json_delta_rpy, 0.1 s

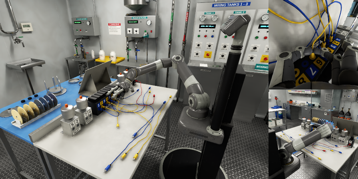R 698 121 49, 26 71 -65, 4 67 74, 0, tips 0 -14 158, 30 96 176, 0 9 161, -30 95 176. Base. Camera 48 1048 668, 41 -81 -42, -90 -45 -2

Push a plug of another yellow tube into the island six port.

{}
